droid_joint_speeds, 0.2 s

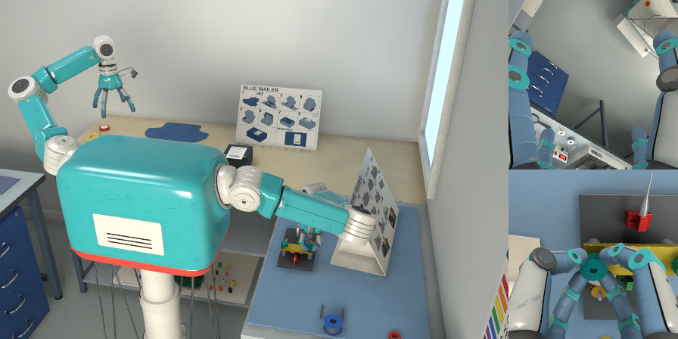R joints 10 71 -32 113 -116 79 169, 325 -426 77, 0 0 -100, 68 73 0, 20, tips 0 -17 123, 17 0 123, 0 17 123, -17 0 122. L joints 91 73 -55 100 -69 112 -37, 416 309 486, 0 0 -100, 0 -100 0, 126, tips 0 73 123, 73 0 123, 0 -73 123, -73 0 123. Torso joints 601. Base. Camera -1081 -575 1175, 84 21 -49, 24 -97 0

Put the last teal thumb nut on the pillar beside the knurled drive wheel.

[0.00, 0.00, 0.00, 0.00, 0.00, 0.00, 0.00, 0.96, 0.000, -0.023, 0.010, 0.036, 0.008, 0.018, -0.003, 0.036, 0.020, -0.033, 0.008, 0.013, 0.00, 0.00, 0.00, 0.00, 0.00, 0.00, 0.00, 0.00, 0.000, 0.000, 0.000, 0.000, 0.000, 0.000, 0.000, 0.000, 0.000, 0.000, 0.000, 0.000, 0.000, 0.000, 0.000, 0.00]
